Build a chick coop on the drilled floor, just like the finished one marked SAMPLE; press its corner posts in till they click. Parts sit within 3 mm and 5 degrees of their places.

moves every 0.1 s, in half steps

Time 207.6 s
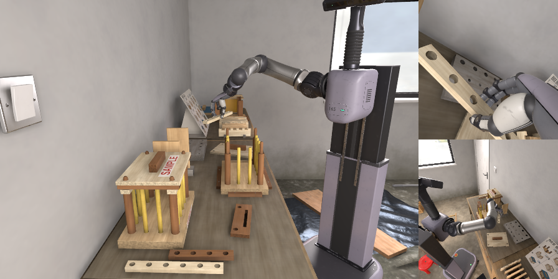C516 R509559551500600500414500552019t513523605i520555606m505555605r492536547e565503606

R522484366497454500500
R520486368499454502500
R520486368500456500500
R520486368500458500500
R519494375498464499500
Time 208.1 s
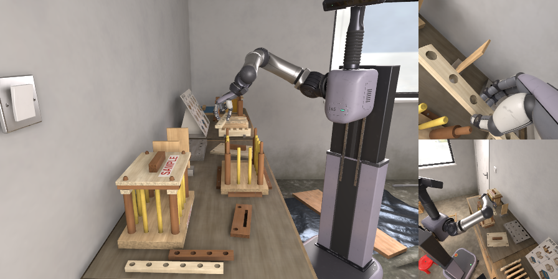C516 R514556522500600500402500521019t513523605i520555606m505555605r492536547e561496588

R519508388497470500500
R516526416497480500500
R511540449
R507538477
R502524494
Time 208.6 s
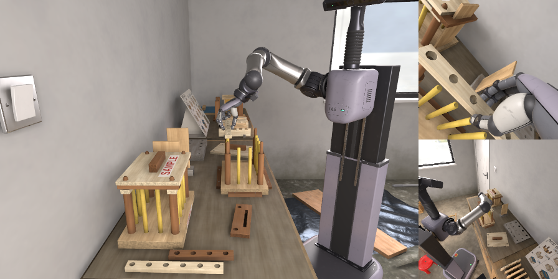C516 R516561506501600500400501507019t513523605i520555606m505555605r492536547e560497575

hold
hold
R503498500
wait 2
R503500497499500504500
R503504497499500507500
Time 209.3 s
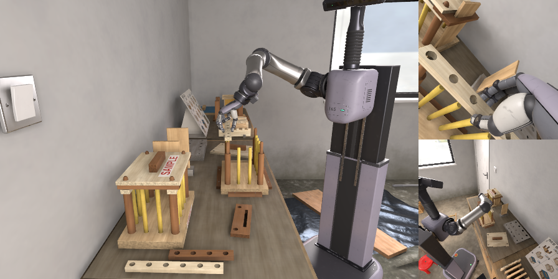C516 R516563506500600499400500507019t513523605i520555606m505555605r492536547e559497575

R503512497
R501518498
R503524500e493516499
R503528500
R503532500
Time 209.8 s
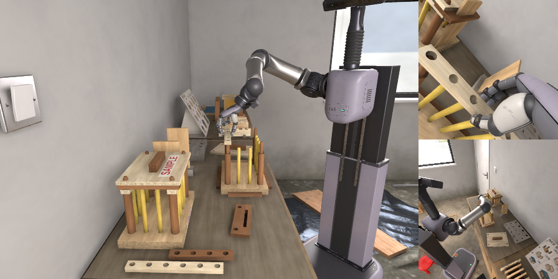C516 R516568506497600499400497507019t513523605i520555606m505555605r492536547e558499575

R503534500
R503534500
R503532500
R501524498
R501518498
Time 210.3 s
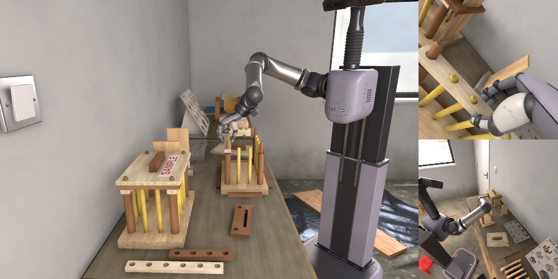C516 R516575506497600499400497507019t513523605i520555606m505555605r492536547e557502573

hold
R503502500
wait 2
R503500500t500506499i499496499m500497499
Rt499500500i500499500m500499500
Rt500498500i500502500m500502500
R503498500t500497500i500503500m500503500
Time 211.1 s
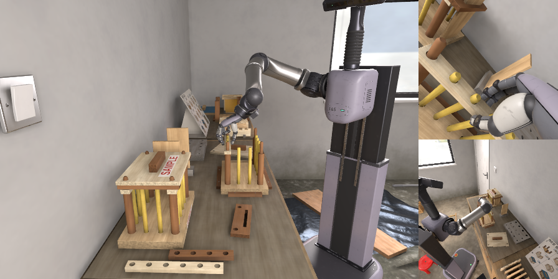C516 R516576506497600499400497506021t512522605i520555606m505556605r492536547e557503573

R504492498t500497500i500504500m500504500
R504482498t500494500i500508500m500507500r500499502
R503472497i500506500m500505500r500499504
R503468500t500497500i500504499r500499504
R503476500r500499505
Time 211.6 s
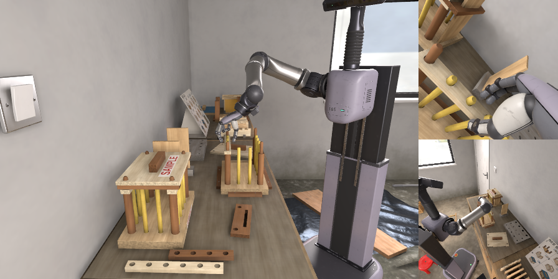C516 R516573505497600499400497506035t512516605i520563606m505563605r492535550e558501573

Rr500499505
hold
Rr500500503
Ri499499500
hold
R501482498t500503499m500499500
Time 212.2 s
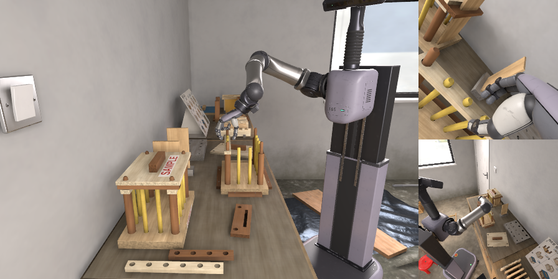C516 R516571506497600499400497507035t512515605i520563605m505563605r492534556e558501574

R501454498t501508499i500498500m500497499r500500499
R501418498t500502500i501500500m500499500r500499500
R503390500t500505499i500498500m500497499r500500499
R504372498t500498500m500499500r500500501
R504368498t500498500
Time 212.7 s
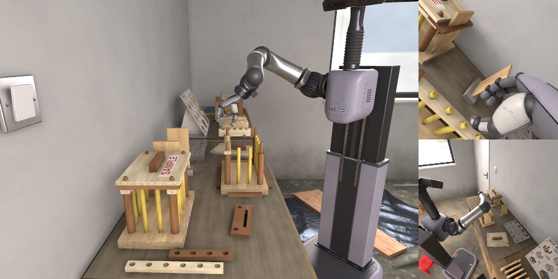C516 R516554506497600498400497507027t513521604i520561605m505560605r492534555e561495576

R504378498
R503404500
R503434500
R503466500
hold
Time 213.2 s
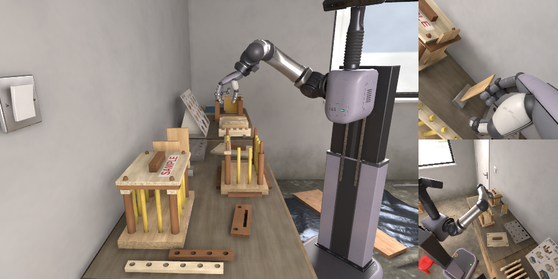C516 R516535506497600498400497507030t513518604i520561605m505560605r492534556e565489577

hold
hold
hold
B502503500
B507507500
B512512500
